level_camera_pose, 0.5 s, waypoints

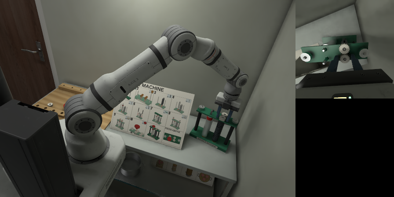R 419 623 760, 1 100 0, 83 -1 -55, 40. Base. Camera 814, 4 57 82, 100 -6 0
R605656440501600500583499445040 B500500500

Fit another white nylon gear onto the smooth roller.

R597641442501600500584499446040
